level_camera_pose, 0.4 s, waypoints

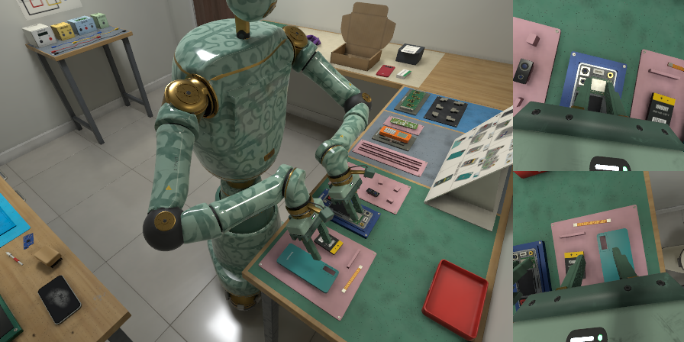R 139 674 437, 41 87 -29, -58 0 -81, 50. L 277 724 590, 41 85 -32, -61 0 -79, 26. Base. Camera 752, -3 67 74, 100 4 0
R535668359541587471442500419050 L569681397541585468439500421026 B500500500

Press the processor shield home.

R535668359540587471442500419050 L569681397542585468439500421041
